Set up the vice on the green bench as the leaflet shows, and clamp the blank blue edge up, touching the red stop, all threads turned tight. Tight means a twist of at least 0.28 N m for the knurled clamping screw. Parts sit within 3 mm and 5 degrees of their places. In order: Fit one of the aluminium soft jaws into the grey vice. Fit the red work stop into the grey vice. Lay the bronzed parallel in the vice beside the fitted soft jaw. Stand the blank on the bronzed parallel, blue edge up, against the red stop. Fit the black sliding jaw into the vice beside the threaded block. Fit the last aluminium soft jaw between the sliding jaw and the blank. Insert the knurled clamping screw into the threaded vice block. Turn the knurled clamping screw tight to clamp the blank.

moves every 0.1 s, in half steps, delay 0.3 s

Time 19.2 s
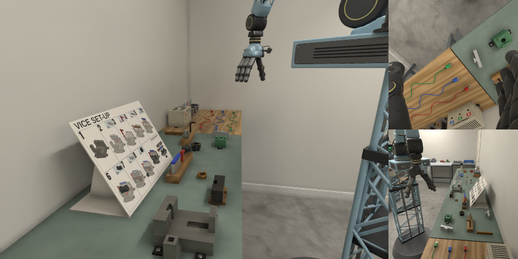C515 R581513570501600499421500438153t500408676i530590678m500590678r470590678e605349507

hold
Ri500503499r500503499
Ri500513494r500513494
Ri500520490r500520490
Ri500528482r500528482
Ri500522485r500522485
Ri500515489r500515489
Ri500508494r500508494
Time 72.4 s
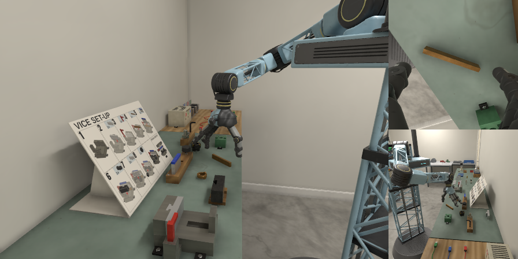C515 R530585481499600501430499571135t500420676i530625657m500577678r470616664e610490562

R500512502500516500500e496494501
Rr500505496
R500500498500500500500r500505496
hold
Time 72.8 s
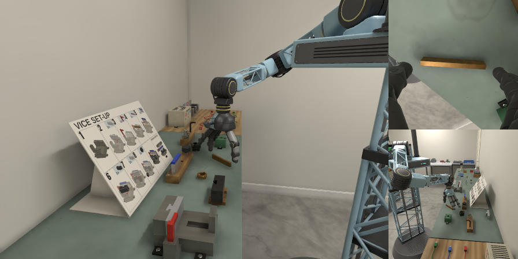C515 R530588481499600500444500583134t500420676i530625657m500577678r470620661e611493561

R500502500
R500510498r500502498
R500520498
R498526498
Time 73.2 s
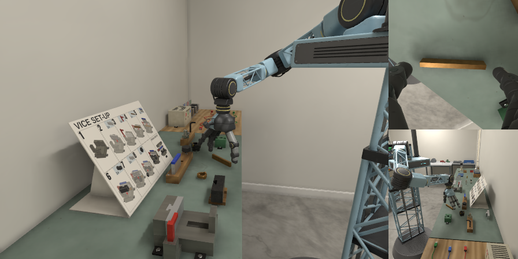C515 R530588481500600500444500583134t500420676i530625657m500577678r470623659e611493561

R498524498
R500514500
hold
hold
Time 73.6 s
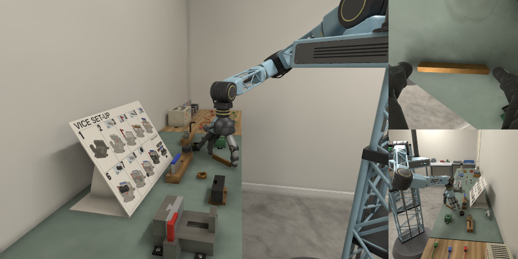C515 R530593480500600500444500583134t500420676i530625657m500577678r470623659e610495560

hold
Rt500502500m500499500r500502498
R500502500t500505500m500496500
hold
Rm500496500
Rt500502500m500496500
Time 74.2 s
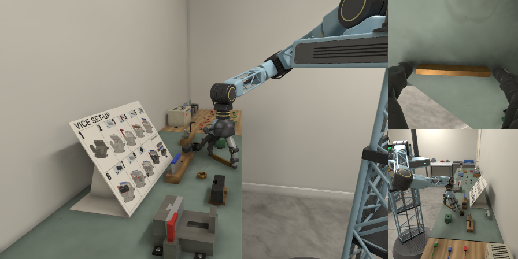C515 R530594480500600500444500583129t500423676i530625657m500575678r470622659e610495560

Rm500496500
Rt500502500m500496500
Rt500503500m500496500
Rm500496500
Rt500503500m500501500
Rt500500499m500497500
Rt500505501i500496504m500490501r500500499
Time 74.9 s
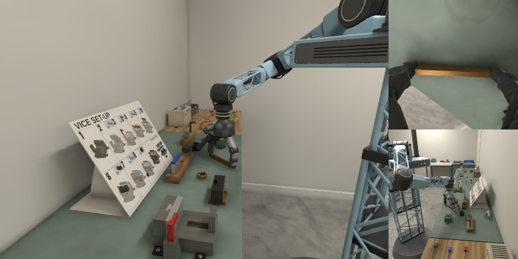C515 R530594480500600500444500583118t500428676i530625657m500570678r470622659e610495560

R500494500t500509501i500493506m500481501r500496503
R500472498t500512502i500493506m500480501r500493506e502492502
R499446494500502500500t500514501i500492506m500480500r500493505e499482506
R497422485500504500500i500492506r500495504e488470508
R492408470500508500500i500492506r500496503e471470502
R484412448500510500500i500492505r500494504e451480492
